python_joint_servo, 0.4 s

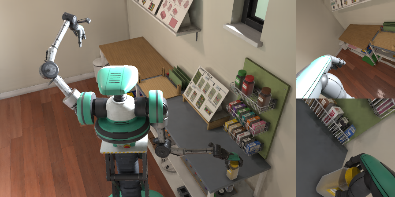R joints -11 -2 100 99 30 -56 -42, -75 -693 103, -13 -21 -97, 43 -89 14, 55, tips 15 10 124, 21 79 125, 4 80 126, -12 80 122, -28 77 109. L joints -6 141 47 75 126 -92 23, 393 267 793, 0 0 -100, -100 0 0, 96, tips 15 12 123, 21 -106 124, 4 -106 125, -13 -107 122, -28 -104 102. Torso joints 436. Base. Camera -1250 -210 1543, 80 3 -60, 1 -100 -4
right.servo_j([-0.198, -0.033, 1.752, 1.733, 0.521, -0.981, -0.728])
right.gripper.move(0.055)
right.move_thumb(0.015, 0.010, 0.124)
right.move_index(0.021, 0.079, 0.125)
right.move_middle(0.004, 0.080, 0.126)
right.move_ring(-0.012, 0.080, 0.122)
right.move_little(-0.028, 0.077, 0.109)
left.servo_j([-0.102, 2.468, 0.822, 1.301, 2.196, -1.600, 0.397])
left.gripper.move(0.096)
left.move_thumb(0.015, 0.012, 0.123)
left.move_index(0.021, -0.106, 0.124)
left.move_middle(0.004, -0.106, 0.125)
left.move_ring(-0.013, -0.107, 0.122)
left.move_little(-0.028, -0.104, 0.102)
torso.move(0.436)
base.move(0.000, 0.000, 0.000)

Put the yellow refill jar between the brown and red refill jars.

right.servo_j([-0.198, -0.033, 1.752, 1.732, 0.521, -0.981, -0.728])
right.gripper.move(0.036)
right.move_thumb(0.016, 0.042, 0.118)
right.move_index(0.020, 0.062, 0.123)
right.move_middle(0.004, 0.069, 0.123)
right.move_ring(-0.013, 0.076, 0.122)
right.move_little(-0.028, 0.075, 0.109)
